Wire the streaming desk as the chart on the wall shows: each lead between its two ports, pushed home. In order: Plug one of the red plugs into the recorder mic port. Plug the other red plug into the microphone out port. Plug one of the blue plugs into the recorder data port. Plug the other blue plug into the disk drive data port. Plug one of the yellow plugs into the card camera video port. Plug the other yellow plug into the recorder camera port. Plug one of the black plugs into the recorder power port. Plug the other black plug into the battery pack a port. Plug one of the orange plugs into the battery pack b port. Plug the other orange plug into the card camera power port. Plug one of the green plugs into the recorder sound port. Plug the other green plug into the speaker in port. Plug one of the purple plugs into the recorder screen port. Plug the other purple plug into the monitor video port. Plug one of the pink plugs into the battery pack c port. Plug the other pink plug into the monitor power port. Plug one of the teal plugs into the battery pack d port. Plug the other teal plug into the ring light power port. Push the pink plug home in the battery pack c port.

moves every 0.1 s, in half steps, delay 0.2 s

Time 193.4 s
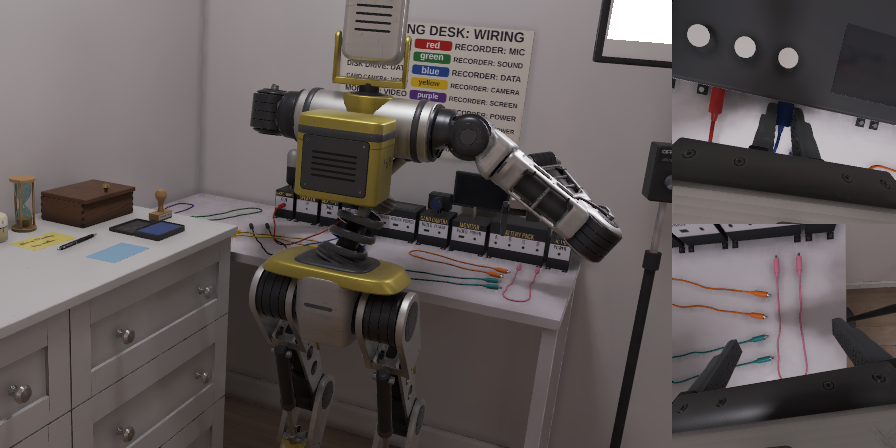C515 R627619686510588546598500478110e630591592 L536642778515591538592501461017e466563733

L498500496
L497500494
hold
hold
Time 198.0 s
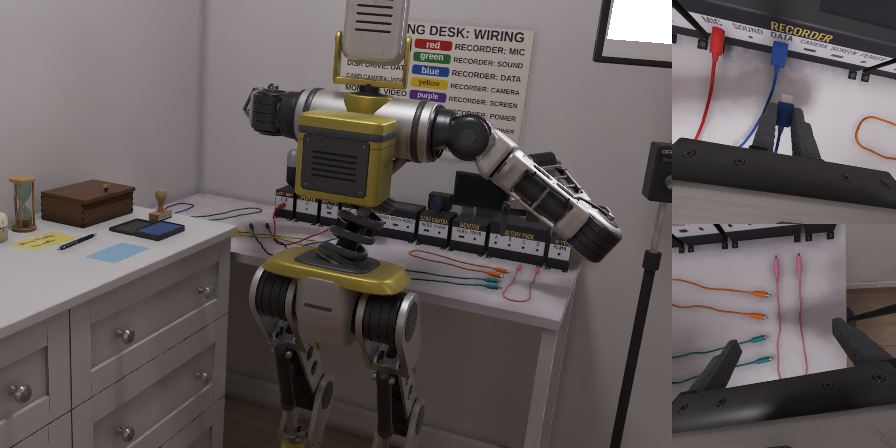C515 R627620686510588546598500478110e630591592 L531635761518591538590500457017e457558732

L411496552e436488478
L415508557499496502500e455492482
L427520561
L450532557502498501500
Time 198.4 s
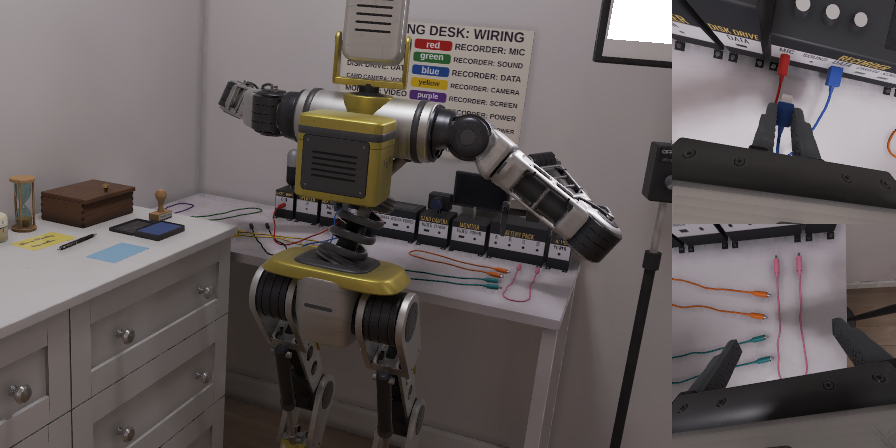C515 R627620686510588546598500478110e630591592 L512633772517591538591500459017e442554728

L476534549
L494530534
L503522523500498500500
L503512511
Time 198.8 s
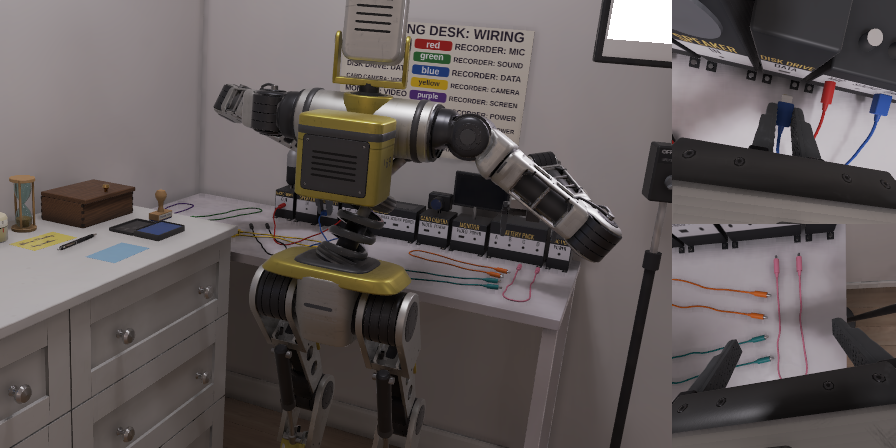C515 R627620686510588546598500478110e630591592 L503639783516591539592500460017e439557727

hold
hold
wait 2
L499500506500502500500
L498500511
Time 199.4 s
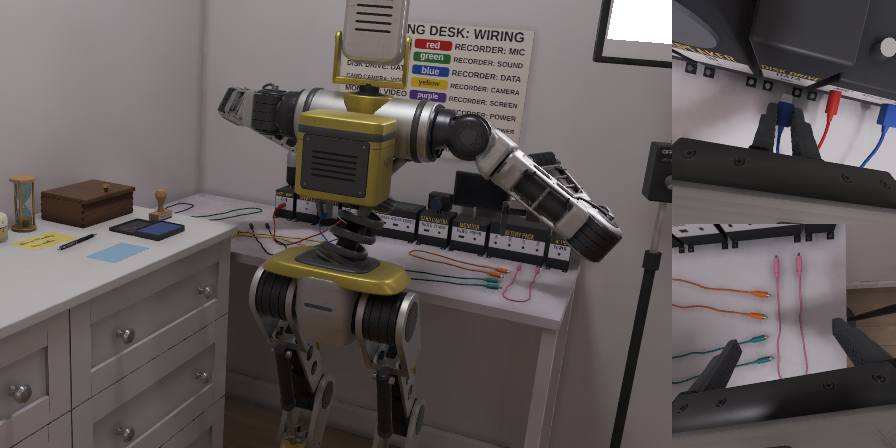C515 R627620686510588546598500478110e630591592 L503642785516591539592500461017e441559728

L500500512
L500498512
L501498510
L505500508
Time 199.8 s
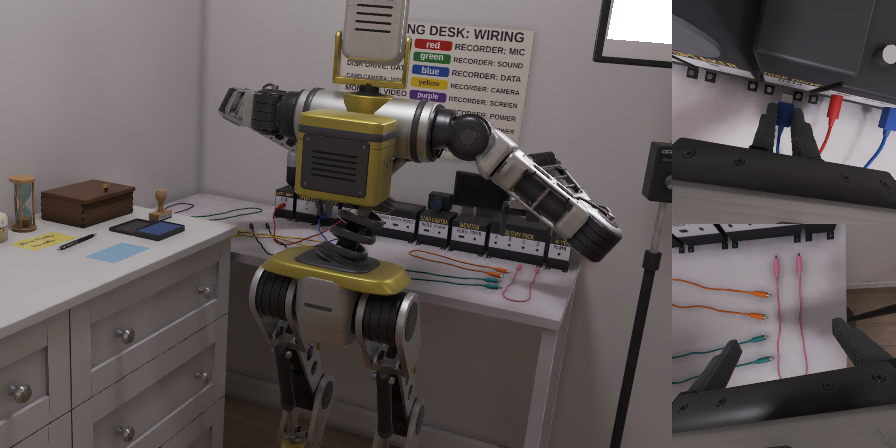C515 R627620686510588546598500478110e630591592 L503642787516591538592500460017e442559728

L505500508
L504500509
L504500509
L505498512
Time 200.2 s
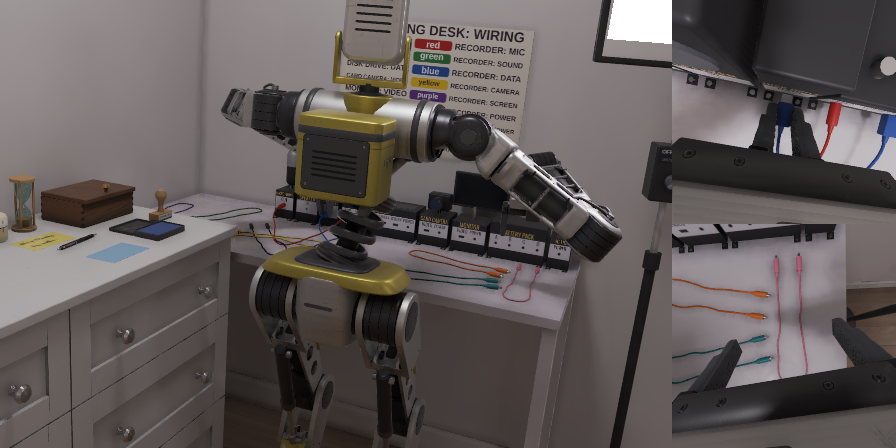C515 R627620686510588546598500478110e630591592 L503642789516591538592500460017e444559729

L505498512
L505498512
L505498515
L507498516
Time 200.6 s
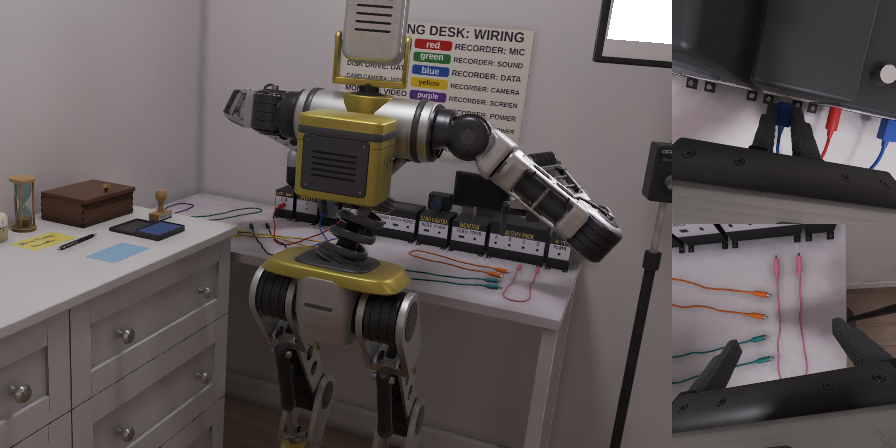C515 R627619686510588546598500478110e630591592 L504642790516591538592500460017e445560729

L508498518
L509498519
hold
hold
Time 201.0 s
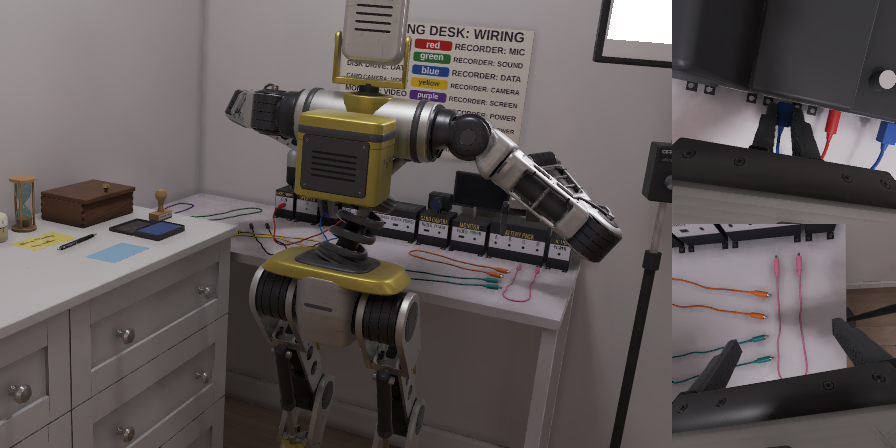C515 R627619686510588546598500478110e630591592 L504642792516591537592500460017e446560729

L503498506
L502498501
L499498497
L499498495501502498500
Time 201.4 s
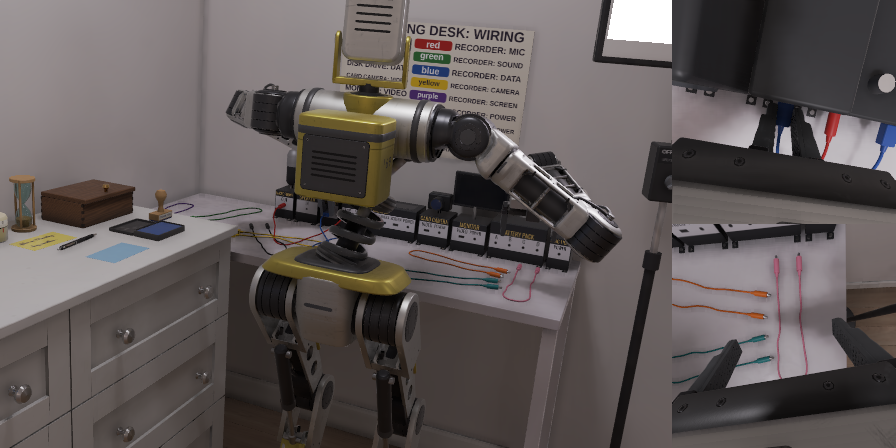C515 R627619686510588546598500478110e630591592 L504642792516591537592501461017e446560729

L497498494
hold
hold
L500498493500500500510
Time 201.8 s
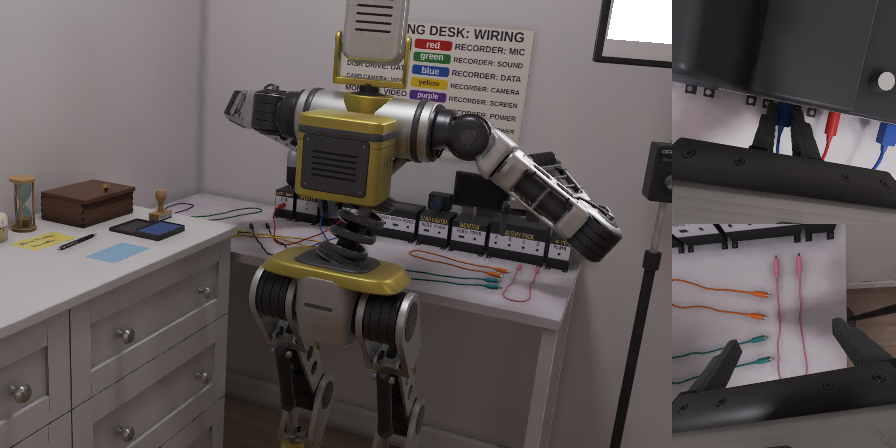C515 R627620686510588546598500478110e630591592 L504642792517591538592500460017e445560729

L500498493500500500508
Le498490499
hold
L496488495498498499500
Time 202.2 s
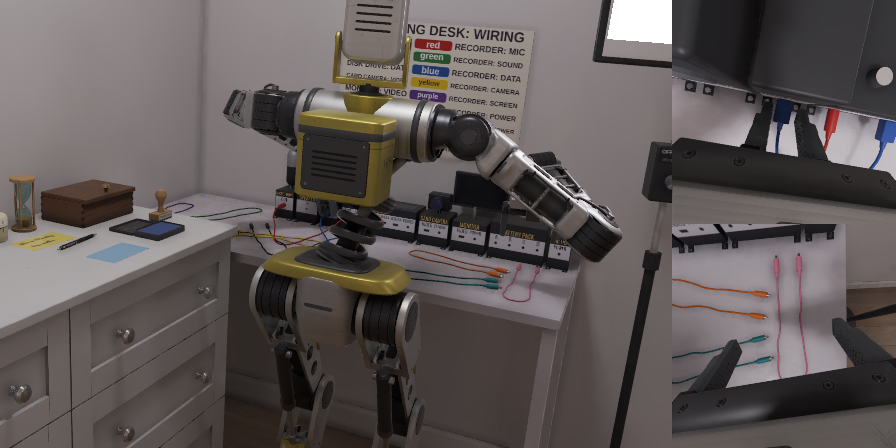C515 R627619686510588546598500478110e630591592 L504641791517591539592500460025e445560729

L491462483499496502500
L487444474500488500500
L482446471500474500500
L473460470500466500503
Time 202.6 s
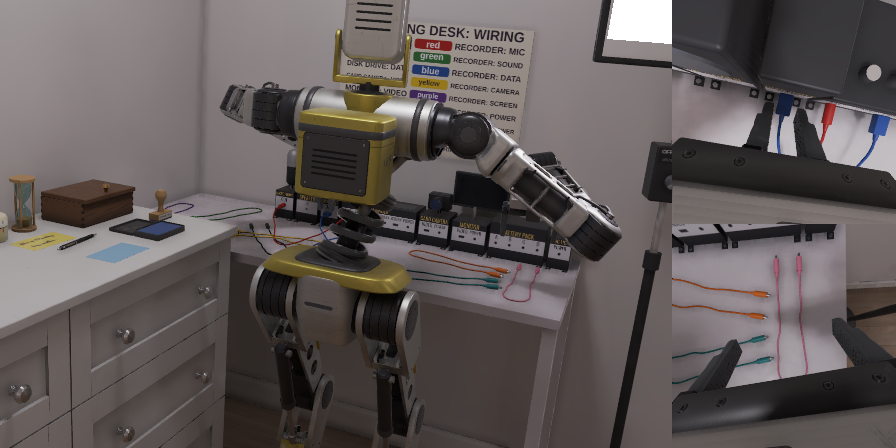C515 R627620686510588546598500478110e630590591 L503636788516591539593500462025e443557728

L462476470500462500500
L455490471500462500500
L452498471499464502500e475492487
L453500474499464502500e478494490
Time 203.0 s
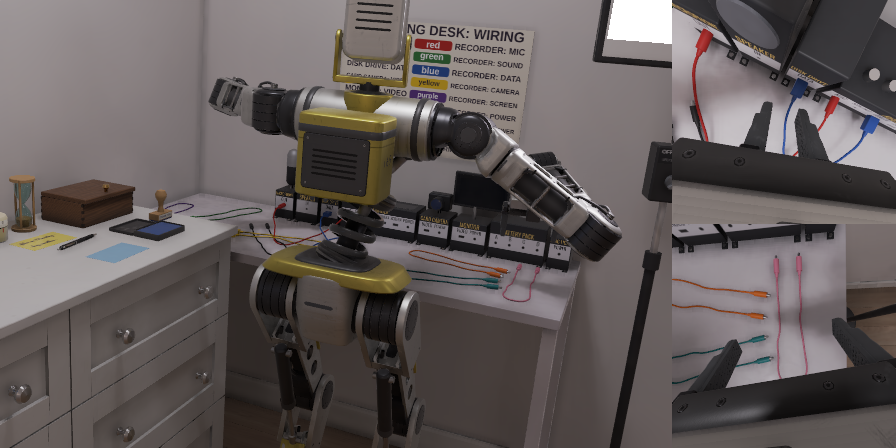C515 R627620686510588546598500478110e630590591 L496628782506591542599500487028e436553726

L454500475500462500500e480500491
L457502475498462499500e481500489
L456502476500462500500e483500490
L456504476500464500500e485500491
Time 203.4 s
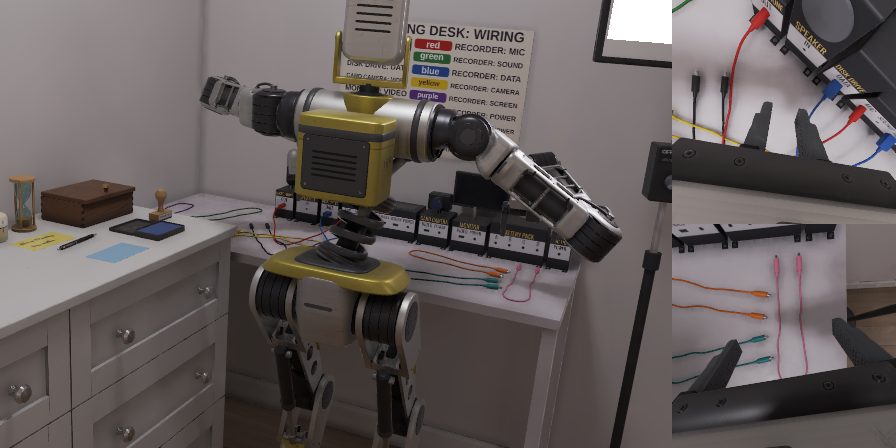C515 R627620686510588546598500478110e630591592 L486628776494591542599500515028e430552723

L458504477500464500500
L458502477500464500500
L458504477499462502500
L458504477499462502500
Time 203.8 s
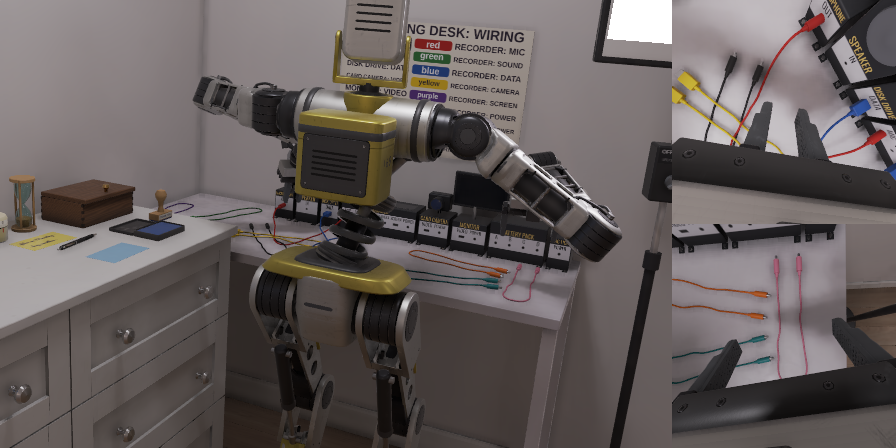C515 R627619686510588546598500478110e630591592 L476629771483591538591500542028e426552720

L458504477500464500500
L456504476500464500500
L456504476500464500500
L456504476500464500500
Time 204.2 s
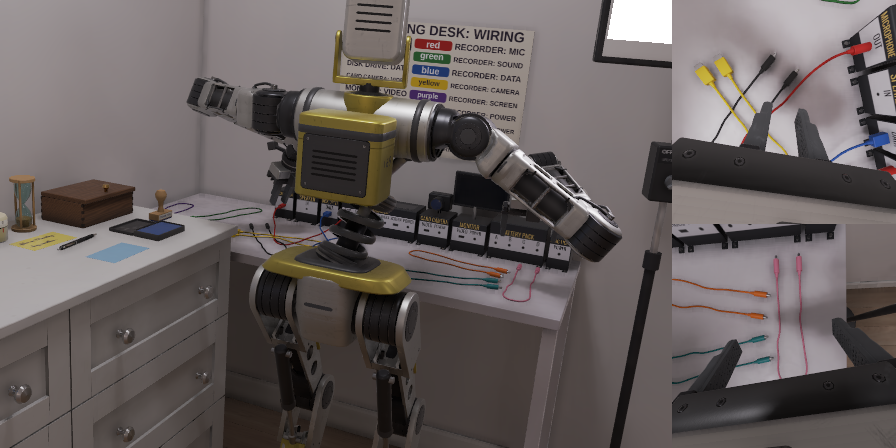C515 R627620686510588546598500478110e630591592 L467630766472591532575500566028e423553718

L454506475500462500500
L453506474499462502500
L453506474499464502500
L451508473500464500500
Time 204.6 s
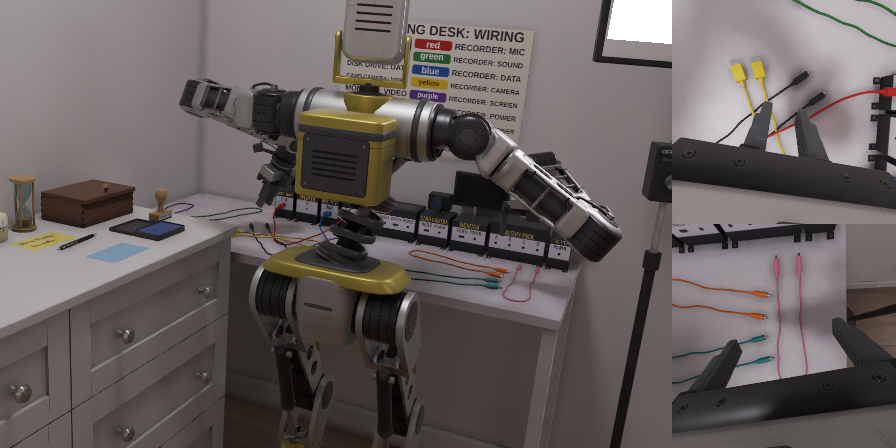C515 R627620686510588546598500478110e630591592 L457631761464591523553500585028e419554714

L446510470500462500500
L445514472500468500500
L446516473500478500500
L454518475500488500500
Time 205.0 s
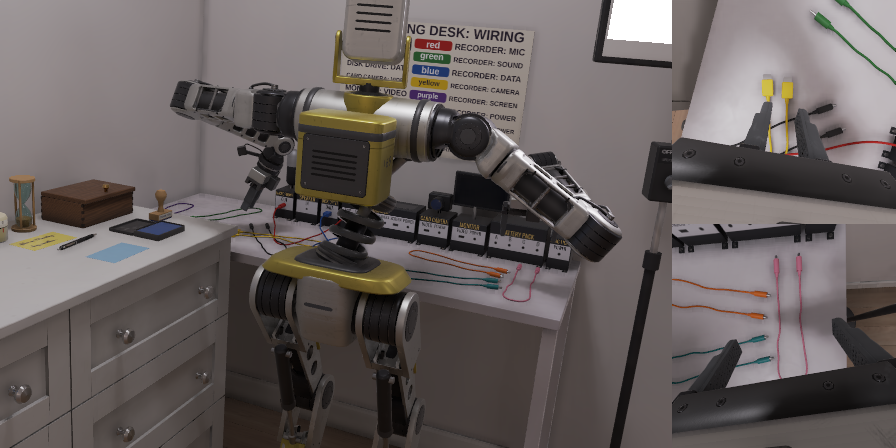C515 R627620686510588546598500478110e630591592 L445633754459591512528500596028e414555710

L471520483
L485516491
hold
hold
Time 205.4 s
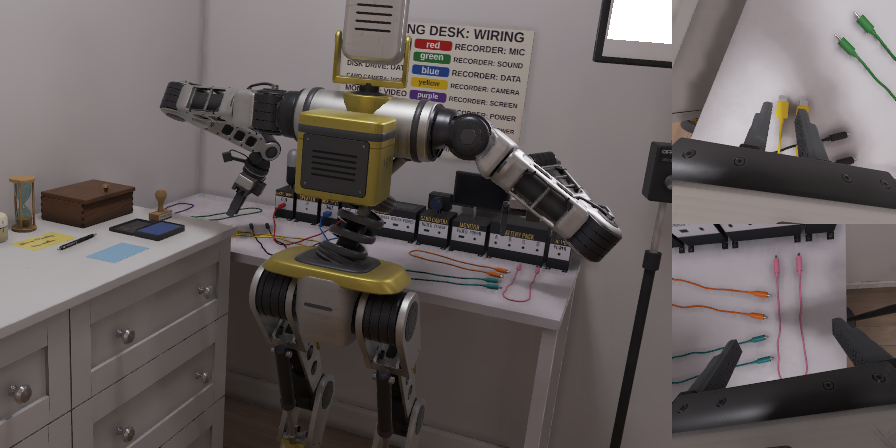C515 R627619686510588546598500478110e630591592 L437637750459591509520500598028e410555704

hold
L502524504500488500500e516500521
L505548508498478499500
L503550506500482500500
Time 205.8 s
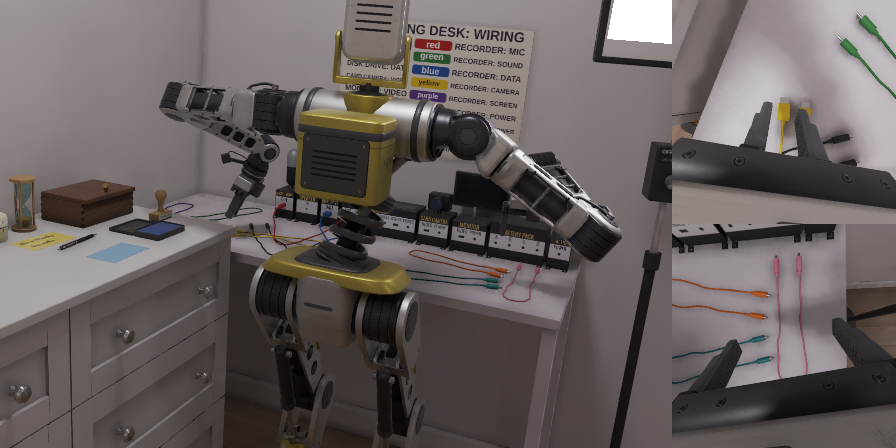C515 R627619686510588546598500478110e630591592 L437638750459591508519500598028e409555704

L502544501500488500500
L500532500500494500500
L500524500
L500516500
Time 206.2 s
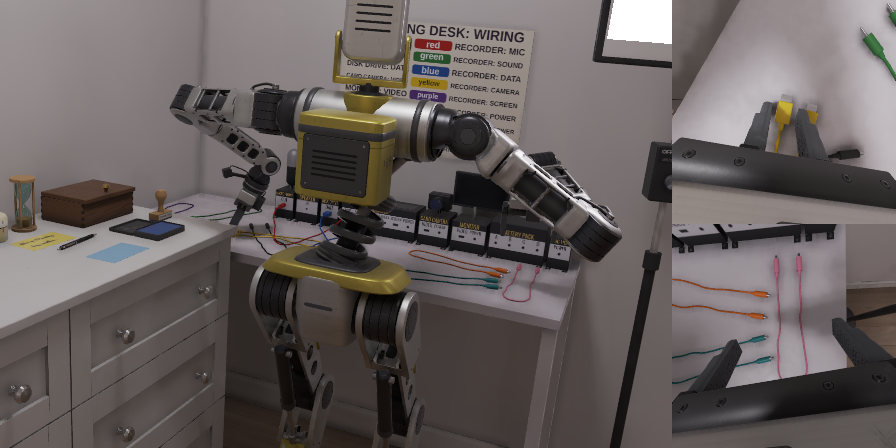C515 R627619686510588546598500478110e630591592 L437648751458591502507501600028e415557710

L499510502
hold
L500502500
L501500498500500500471
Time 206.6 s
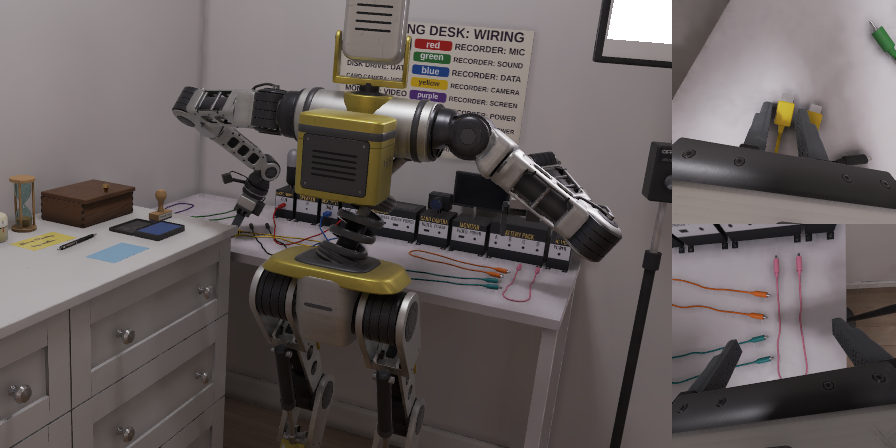C515 R627620686510588546598500478110e630591592 L437651751458591502507501600028e416559711

hold
L500500500
hold
hold
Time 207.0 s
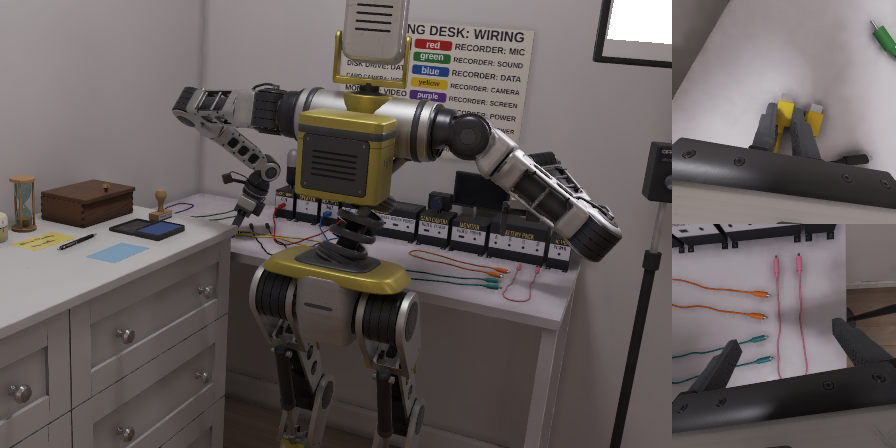C515 R627620686510588546598500478110e630591592 L437651751458591502507500600017e416559711

hold
L500468500500502500500
L505438499500506500500
L529430494500518500500
L558440488501528503500
L584454484500534504500e519490523
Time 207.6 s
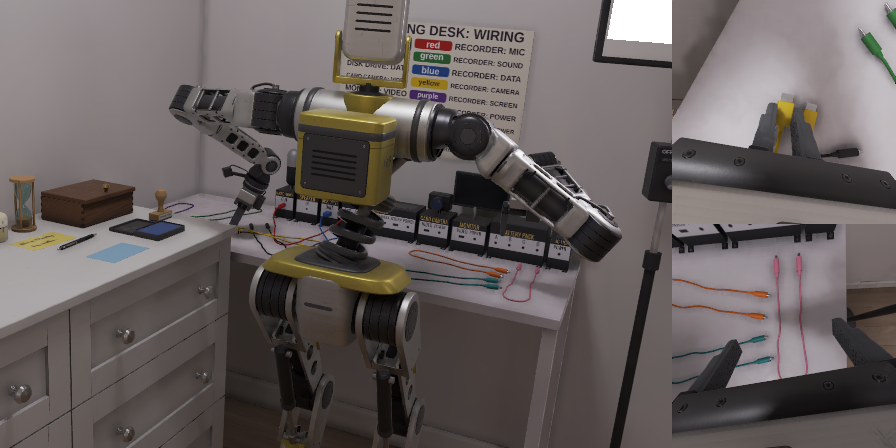C515 R627619686510588546598500478110e630591592 L438645751458591504509500600017e414557709

L597470481500538504500e537488540
L600478480501538503500
L598482479500536500500
L596484480500536500500
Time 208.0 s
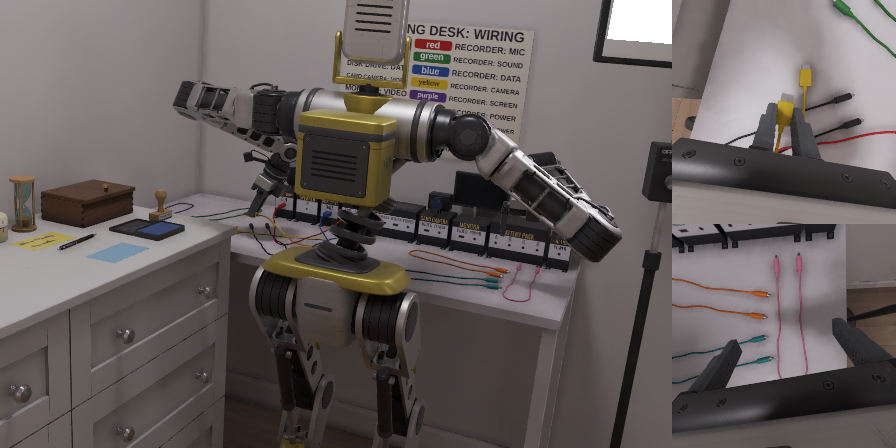C515 R627620686510588546598500478110e630591592 L454634747458590515534500594017e417554713

L592484482501538503500
L590484481501538503500
L590486481502538501500e566494537
L589486483502538501500
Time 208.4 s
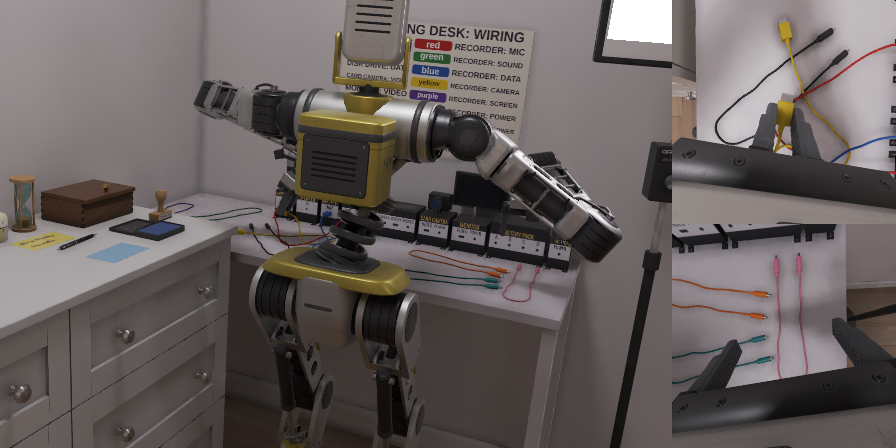C515 R627619686510588546598500478110e630591592 L475630743463589526559501581017e429555722

L586486484502538501500
L585488483502538501500
L585488483502538501500e569496520
L586486484503538499500e567492516
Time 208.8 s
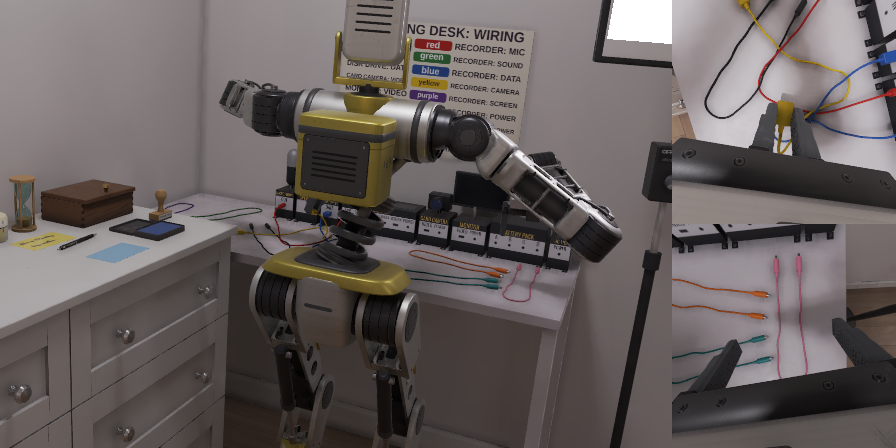C515 R627620686510588546598500478110e630591592 L495627739471588537579501561017e444554729

L586486484501538498500e567490512
L585488483500538500500
L585486483502538501500
L587486482503538499500
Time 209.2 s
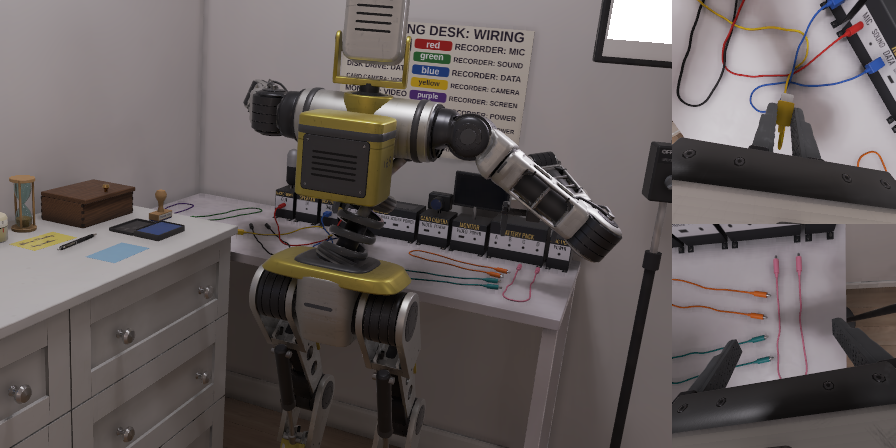C515 R627620686510588546598500478110e630591592 L514624735483587545594500535017e459552733

L587488482503538499500e560490501
L587488482503538499500e563490495
L589486483503538499500e560490493
L590486481501538498500e553492492
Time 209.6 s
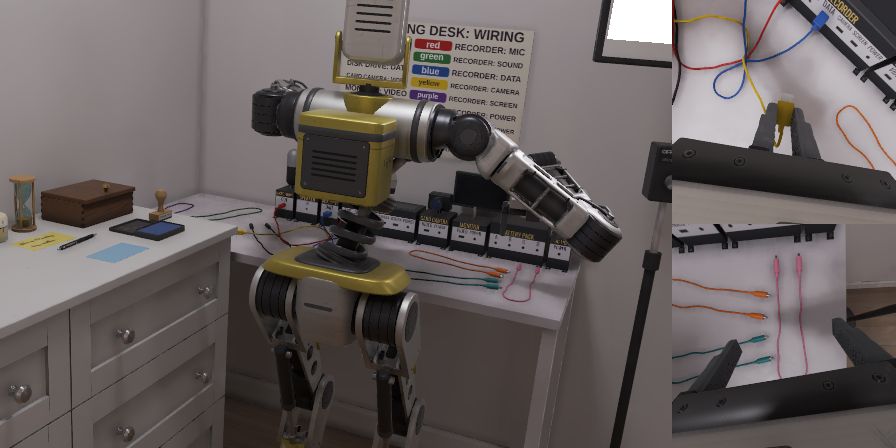C515 R627619686510588546598500478110e630591592 L533621731496587550600501507017e473551733

L592486482501538498500e555492489
L595486482503538499500e554494488
L598486479504538498500e556494484
L603486479502538497500e555496481
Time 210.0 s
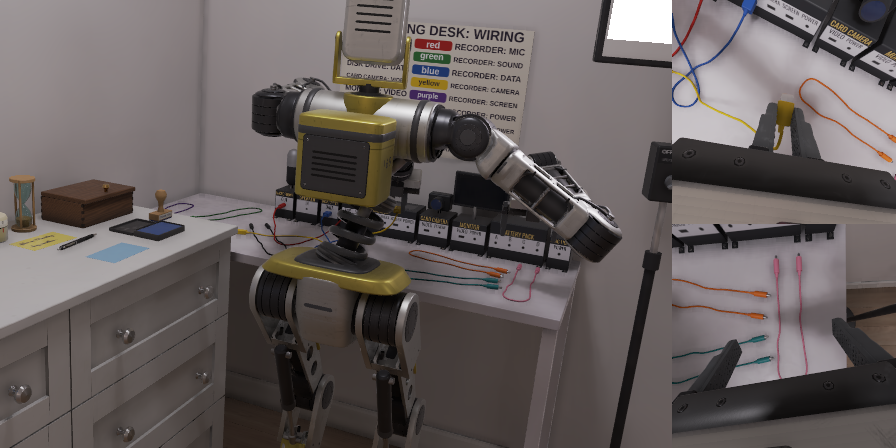C515 R627619686510588546598500478110e630591592 L552619727511586550598500478017e486549731

L606484479501538498500e557498478
L608486478501536498500e559502475
L607486477501532498500e559500470
L590488481501520498500
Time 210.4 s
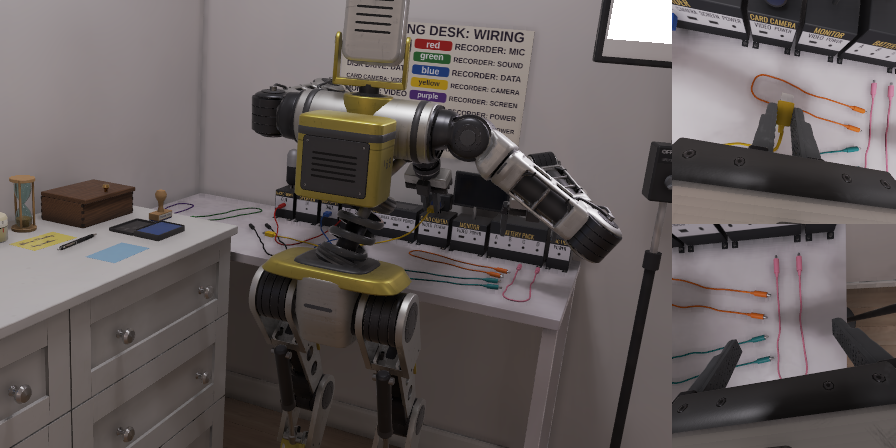C515 R627619686510588546598500478110e630591592 L575615722525585546587500451017e499548727

L564492489
L517510515
L472530544498496499500
L446544563495488501500
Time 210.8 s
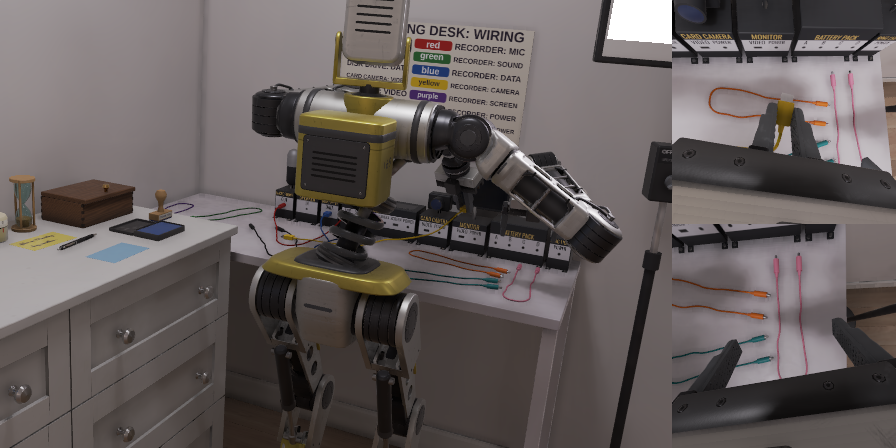C515 R627620686510588546598500478110e630591592 L594613718533584542579500438017e511549720

L440550569492482505500e455518525
L443552573491480507500e464516518
L447554573489480507500e466526515
L452556574490480506500e471532510
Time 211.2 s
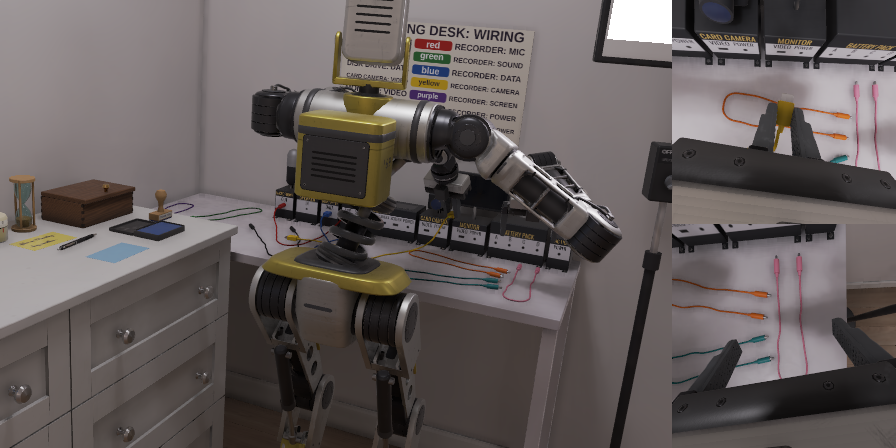C515 R627620686510588546598500479110e630591592 L586621731529586542583500444017e503553725

L457558572492480505500e478534506
L471552562495486504500e488530500
L485546549496494502500e498528496
L496534535e503520495
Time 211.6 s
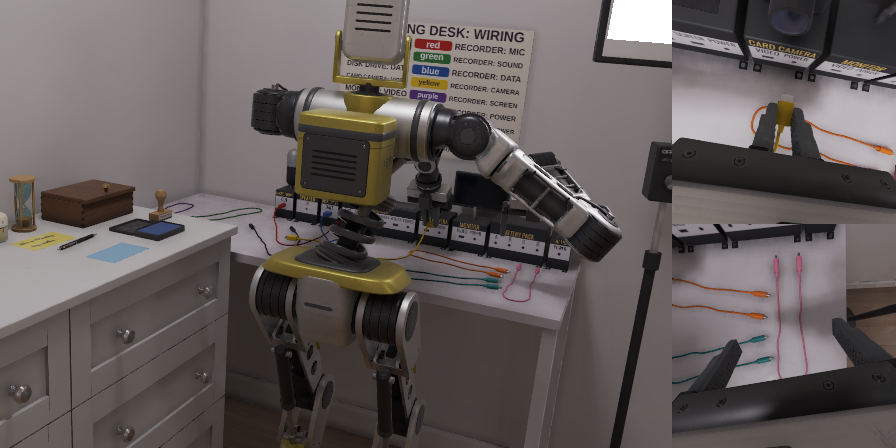C515 R627620686510588546598500478110e630591592 L575634747518590539591500458017e497560727

L501524522
L504510509
hold
hold
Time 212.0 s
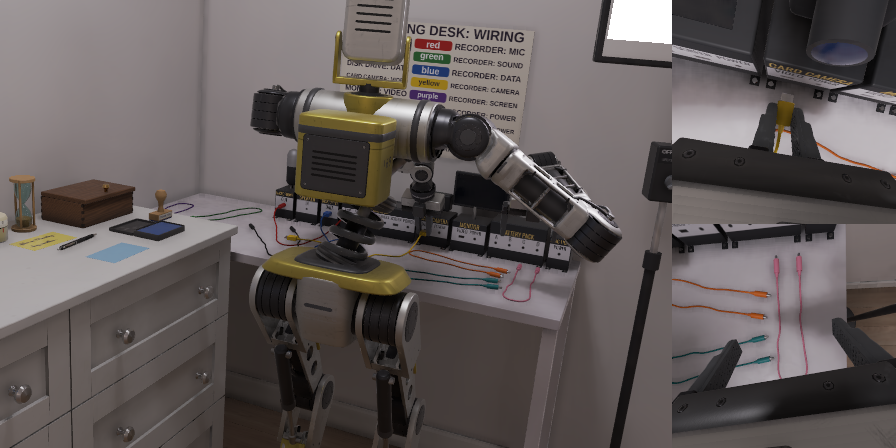C515 R627620686510588546598500478110e630591592 L573642755516591538592500460017e498565726

hold
L499500506
L497500512501498498500
L499500513
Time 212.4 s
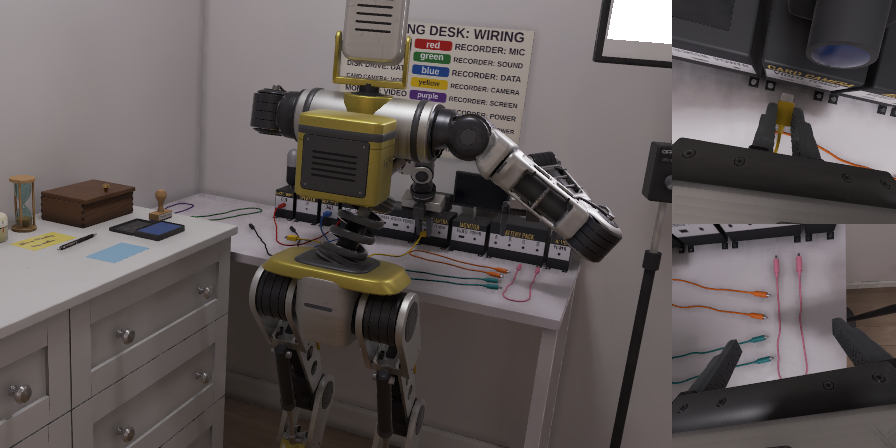C515 R627619686510588546598500478110e630591592 L574642755516591538592500460017e498565726

L502498513
L504498509
L502500508
L503500506
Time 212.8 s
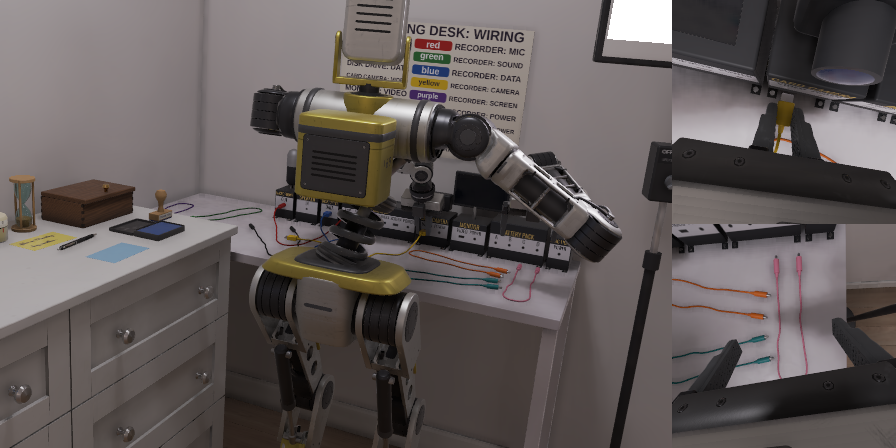C515 R627620686510588546598500478110e630591592 L574642758517591539592500461017e498565726

L505500508
L504500509
L505498512503500499500
L505498512
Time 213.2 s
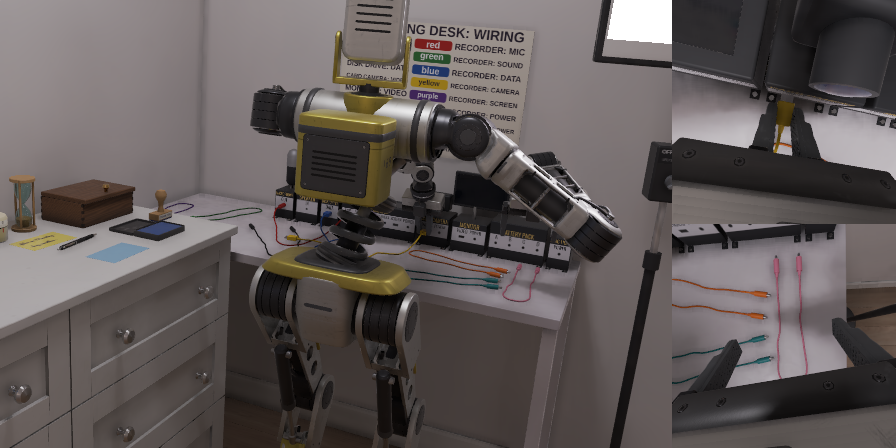C515 R627620686510588546598500478110e630591592 L574642760516591538592500461017e499566726

L505498515
L504498516
L506498517
L507498520
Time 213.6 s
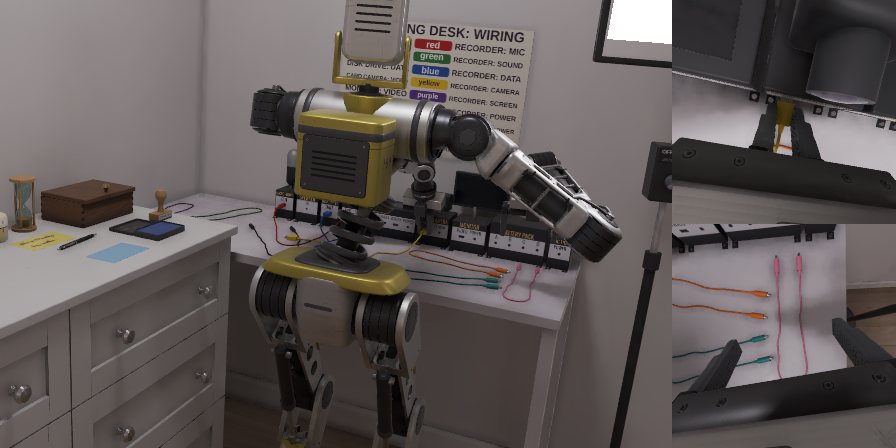C515 R627619686510588546598500478110e630591592 L575642760516591538592500461017e500566725

L508498521
L505498515
hold
L502498508
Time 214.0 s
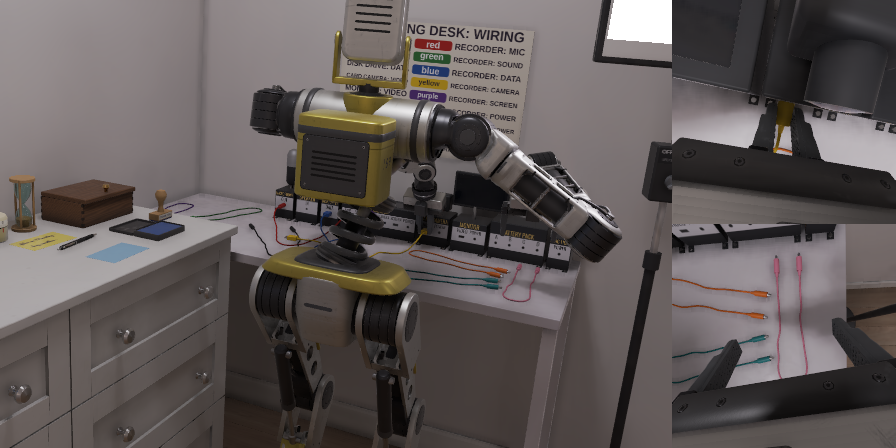C515 R626619686510588546598500478110e630591592 L575642761516591538592500461017e501567725

L500498504
L498498499
L498498496
L496498495
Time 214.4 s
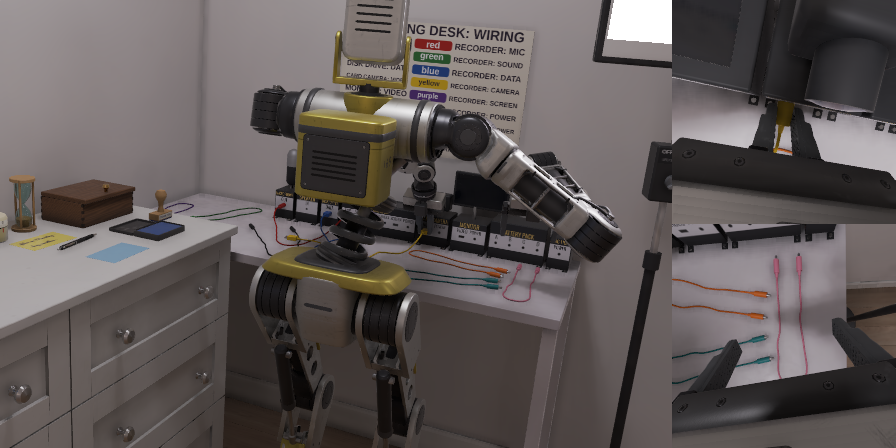C515 R627620686510588546598500478110e630591592 L575642761517591539592500461017e500567725

hold
hold
L496498495499500502510
L496498495499500502508
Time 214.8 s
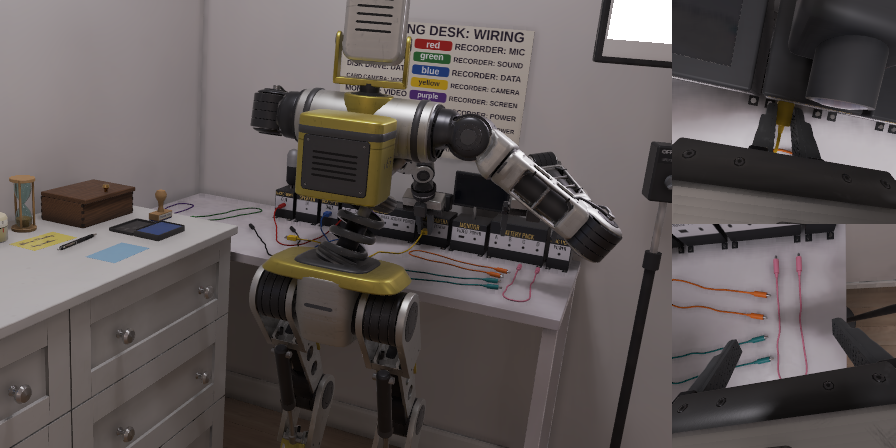C515 R627620686510588546598500478110e630591592 L575642761517590539592500461017e499567725

L499494495
L495474488500498500500
L488450477500492500500e480460514
L473440475500480500500
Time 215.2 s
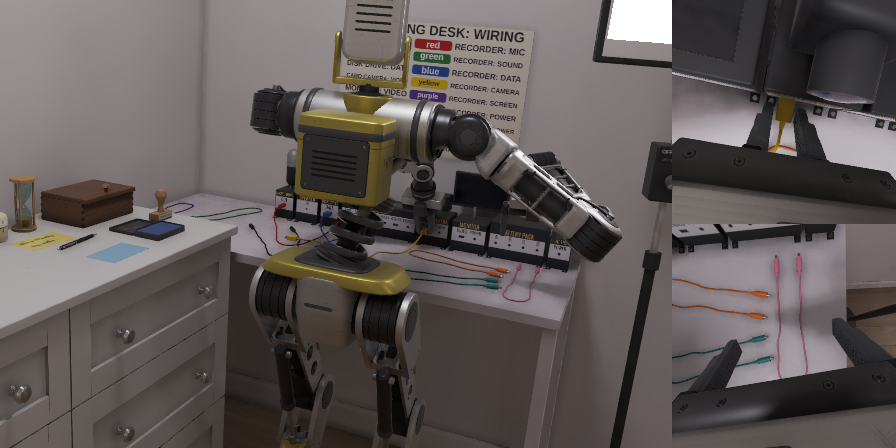C515 R627620686510588546598500478110e630591592 L574641760517591539592500461025e499566726

L457450475499468502500
L440468483499464502503
L429486491500462500500
L424498495500462500500e458488512
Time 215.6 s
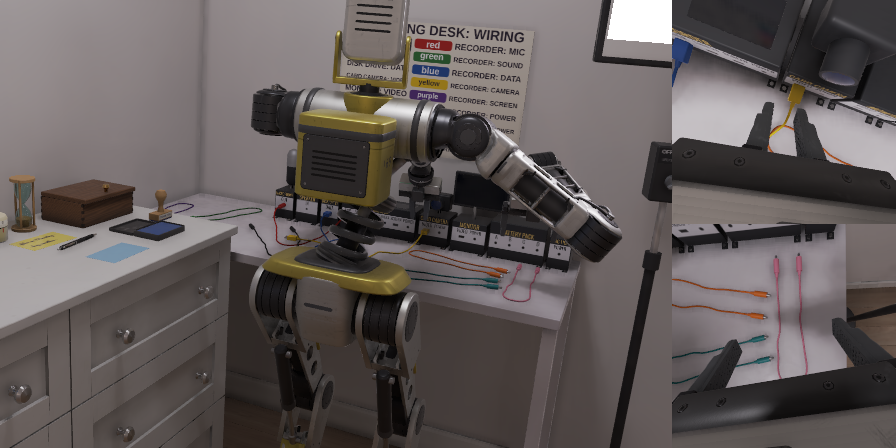C515 R627620686510588546598500478110e630591592 L567629755510591541597500477025e494558729

L428500497499462502500
L429500498499462502500
L432502497499462502500
L434504498500462500500
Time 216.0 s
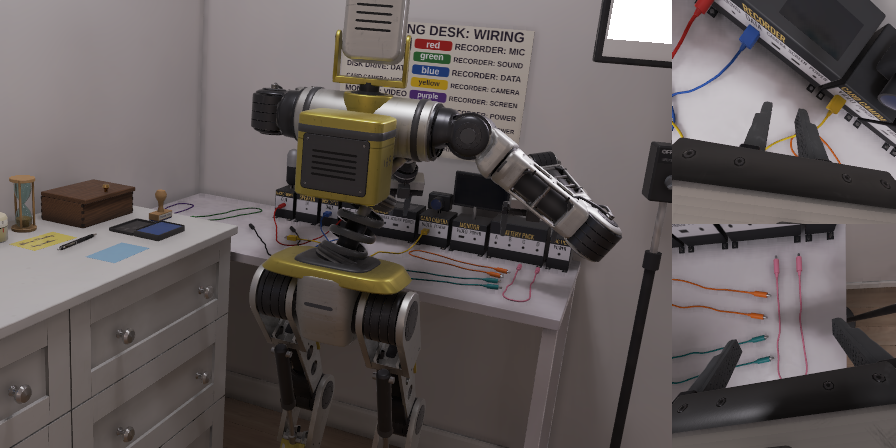C515 R627619686510588546598500478110e630591592 L551628754498591542600500505028e485555732

L434504498500464500500e465498505
L434502498499464502500e467494504
L434502498499462502500
L436504499499462502500
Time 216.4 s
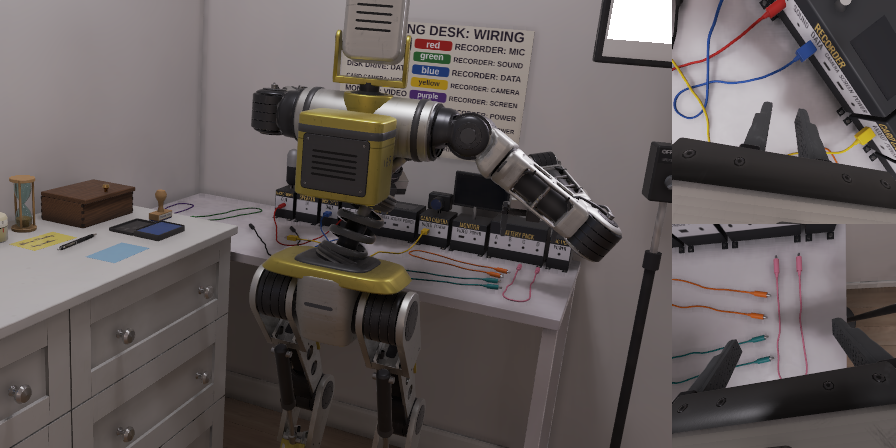C515 R627620686510588546598500478110e630591592 L536629754486591540594500533028e477555733

L436504499500464500500
L434504498500464500500
L431504499499462502500
L431504499499462502500e460498497
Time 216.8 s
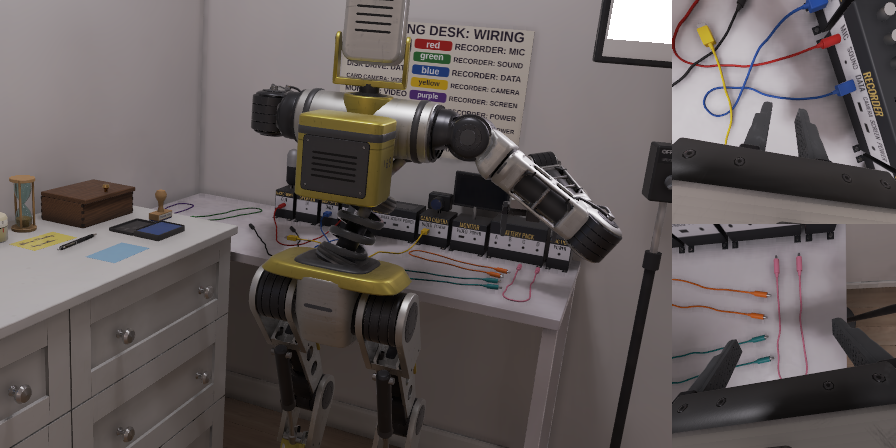C515 R627619686510588546598500479110e630591592 L522629753475591534581500558028e469556733

L431506499500464500500e456498495
L428506499500464500500e453500493
L425508497500462500500
L422508498500462500500
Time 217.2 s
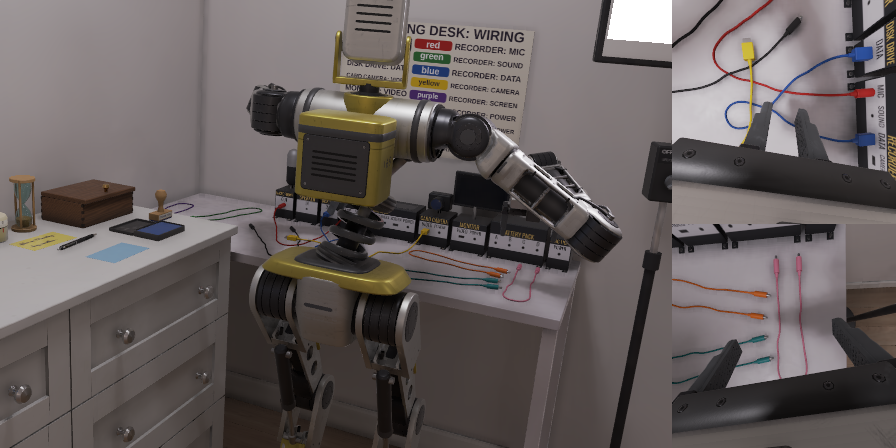C515 R627619686510588546598500478110e630591592 L507631753466591526562501579028e459556733

L419510499499464502500
L422514498499474502500
L431518499500484500500
L452520499500492500500
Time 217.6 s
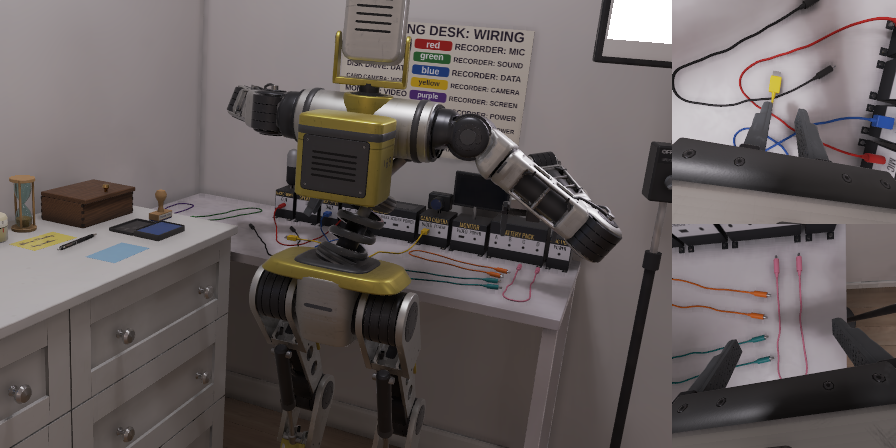C515 R627620686510588546598500478110e630591592 L489633753460590515538501593028e447557730

L472518500
L488510500
hold
L500500500
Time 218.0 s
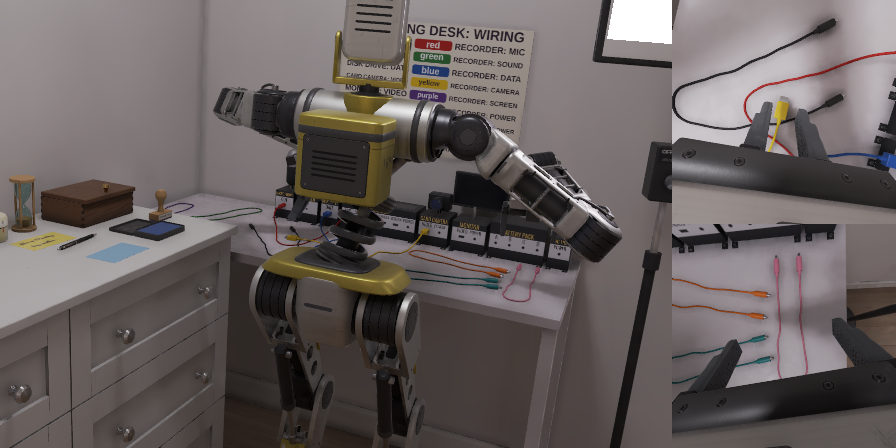C515 R627620686510588546598500478110e630591592 L480636753459591513533501594028e439559727

hold
L500504500502500501496
L502524501503502499500e510506503
L503546499501504498500e510512503
L501552498
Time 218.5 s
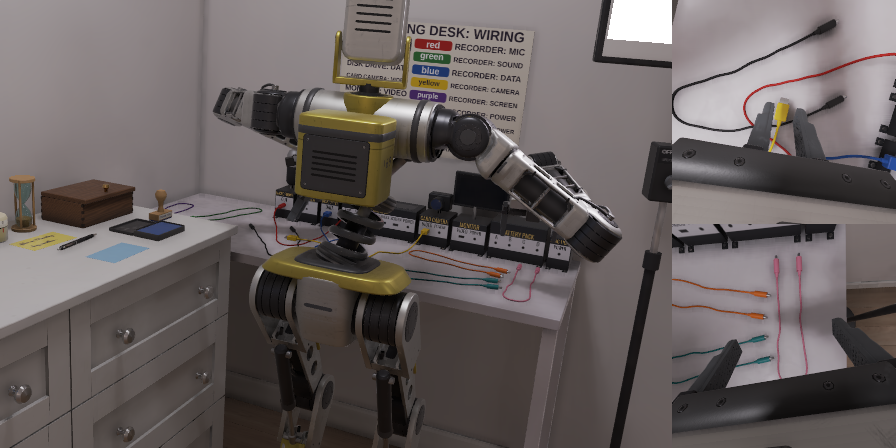C515 R627619686510588546598500478110e630591592 L480638753459590514533500594024e438559727

L500546500500502500500
L502534501
L500524500
L500516500
